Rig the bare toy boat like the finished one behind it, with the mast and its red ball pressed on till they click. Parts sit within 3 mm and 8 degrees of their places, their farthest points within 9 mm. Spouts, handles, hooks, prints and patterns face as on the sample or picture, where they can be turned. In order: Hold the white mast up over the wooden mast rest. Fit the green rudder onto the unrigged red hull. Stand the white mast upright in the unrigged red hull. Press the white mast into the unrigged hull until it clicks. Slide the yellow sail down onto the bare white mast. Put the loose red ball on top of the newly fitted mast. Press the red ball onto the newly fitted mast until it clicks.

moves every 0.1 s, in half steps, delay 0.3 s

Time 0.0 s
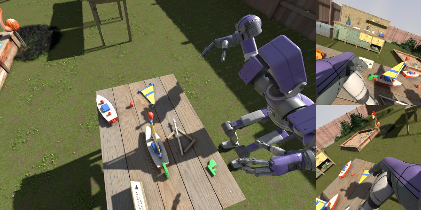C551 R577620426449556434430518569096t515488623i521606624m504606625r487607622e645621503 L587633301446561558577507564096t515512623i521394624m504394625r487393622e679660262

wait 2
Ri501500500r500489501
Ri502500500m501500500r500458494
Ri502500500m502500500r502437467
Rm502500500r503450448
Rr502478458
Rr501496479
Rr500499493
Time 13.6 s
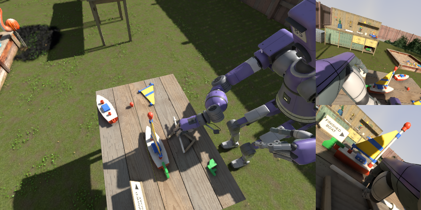C551 R532687348461592499410462480005t515535624i524555625m507555626r490541557e602669422 L585605301453565560584512553051t515498624i516409625m506456575r490460566e676633265

R525478529483484497500 L477554500484534500500t500501500
R516486516489490498500 L477556500484536500500m500500501r500500501
R507492509 L477558500484536500500
R502498504498498499500 L477558500484534500500
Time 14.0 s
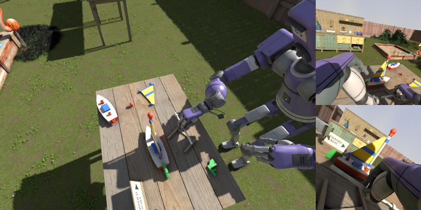C551 R538679355464591481413460473005t515535624i524555625m507555626r490542556e603671437 L581617301469572561594516529039t515490624i516417625m506456573r490460565e673638266

L477558503484534500500
L478558501484534500500
L478560501484536500500
L478562501484536500500
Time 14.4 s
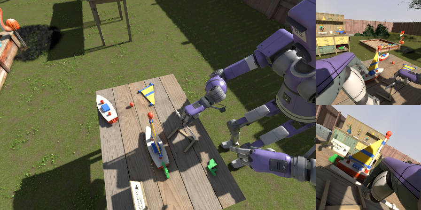C551 R540677357466590474414459471005t515535624i524555625m507555626r490542556e604672442 L577629301484579559598518503045t515494624i516413625m506456574r490460566e666643269

L480562502484536500500
L480560502486534501500
L480564502486536501500
L483564501485536502500
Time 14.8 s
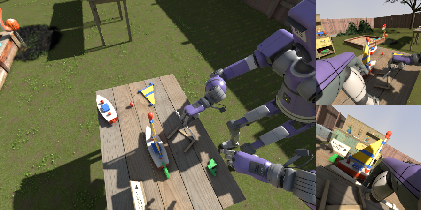C551 R540677357466590474414459471005t515535624i524555625m507555626r490542556e604672442 L573641301499585552596516476045t515494624i516413625m506456574r490460566e658646273

L485566502483536501500
L486564501486534501500
L487564502486536501500
L489568503486536501500
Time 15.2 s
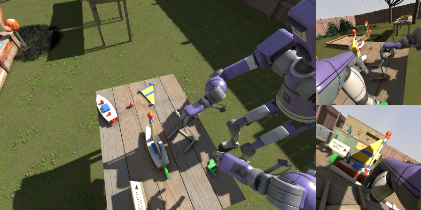C551 R540677357466590474414459471005t515535624i524555625m507555626r490542556e604672442 L570655301510590542586513451045t515494624i516413625m506456574r490460566e649648277

L492566502487536502500
L493568503487536502500
L496564502486534503500
L500560504488532504500
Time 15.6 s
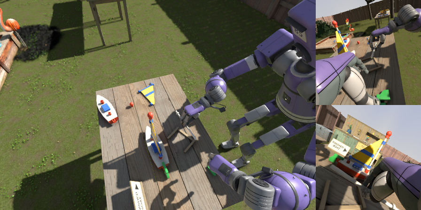C551 R540677357466590474414459471005t515535624i524555625m507555626r490542556e604672442 L567668301519594529571507430045t515494624i516413625m506456574r490460566e641648282

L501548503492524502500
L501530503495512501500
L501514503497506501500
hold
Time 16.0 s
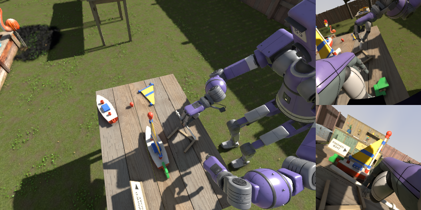C551 R540677357466590474414459471005t515535624i524555625m507555626r490542556e604672442 L567682301522596516552502414045t515494624i516413625m506456574r490460566e635648288

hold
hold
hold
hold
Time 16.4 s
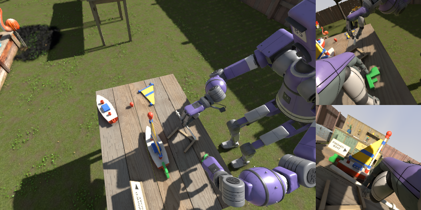C551 R540677357466590474414459471005t515535624i524555625m507555626r490542556e604672442 L567686301523597512546500411045t515494624i516413625m506456574r490460566e634649289

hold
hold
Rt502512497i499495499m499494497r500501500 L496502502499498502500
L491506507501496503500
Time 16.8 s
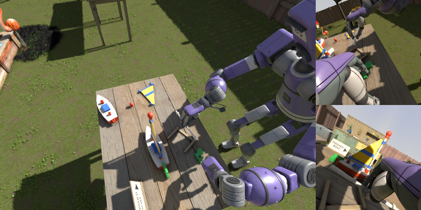C551 R540677357466590474414459471005t515535624i524555625m507555626r490542556e604672442 L567686301523597512546500411045t515494624i516413625m506456574r490460566e634649289

L485512514500494504500
L476518521500492507500
L467516536499494509500
L460512548
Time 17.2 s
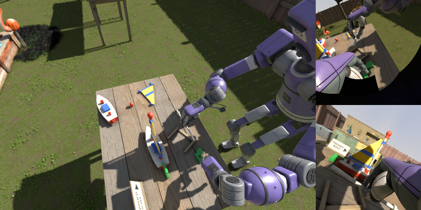C551 R540677357466590474414459471005t516535625i524555626m506555626r490543556e604672442 L566686302521597513548501412045t515494624i516413625m506456574r490460566e634649289

L456510558499502497500
L457514556499508490500
L474524540499508490500
L491530518499506495500
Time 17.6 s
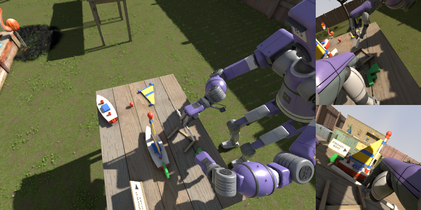C551 R540677357466590474414459471005t516535625i524555626m506555626r490543556e604672442 L560689309517598513550503414045t515494624i516413625m506456574r490460566e632652293

R501500498 L501530503
L502520501
Rt500512496
hold
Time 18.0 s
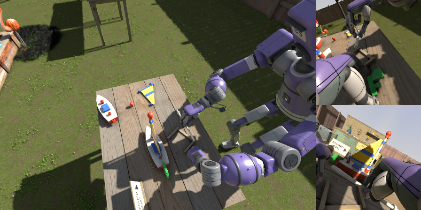C551 R540677357466590474414459471005t516535625i524555626m506555626r490543556e604672442 L555694317523597512546499411045t515494624i516413625m506456574r490460566e623648302

hold
Lt500494500i500506500
L500502500
hold
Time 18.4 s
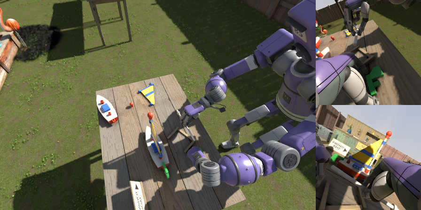C551 R540677357466590474414459471005t515535625i524555626m506555626r490543556e604672442 L555696317523597511546499411045t515494624i515413625m506456574r490460566e623648303

Lt500495500i500505500
Li499505500
Lt499496500i499505500
Lt500496500i500505500
Lt499496500i500505500
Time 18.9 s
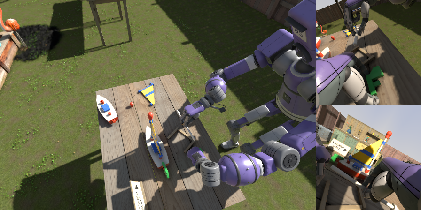C551 R540677357466590474414459471005t515535625i524555626m506555626r490543556e604672442 L555696317523597511546499411038t516490624i516418625m506456574r490460566e623648303

Lt500496500
Ri499494498m500495498 Lt500488499i501511499m500500497r500500497
Lt501481497i502519497
Lt501480497i502520496m500500497r500500497
Lt501479497i502522496m500500497r500500497
Lm500500497r500500497
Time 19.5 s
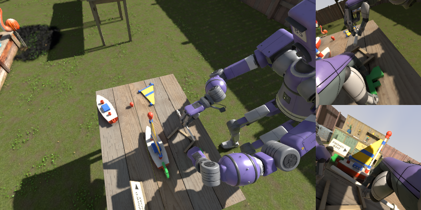C551 R540677357466590474414459471005t515535625i524555626m506555626r490543556e604672442 L555696317523597512546500411034t515487624i515422625m506456574r490459566e623648303

Lm500500497r500500497
Lm500500497r500500497
hold
R500494500500498500500 L501498498m500500497r500499497
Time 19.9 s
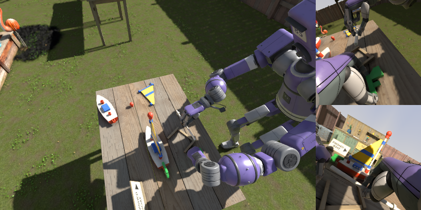C551 R540677357466590474414459471005t515535625i524555626m506555626r490543556e604672442 L555696317523597512546500411032t515486624i515422625m506456569r490459561e623648303

R501484503499496497500 L501488498
R505460508498488496500 L499470495500498504500m500500497
R508432514497480493500 L492452486495494513500m500499498r500499499
R511412516496474491500 L486444473490490520500e529496459
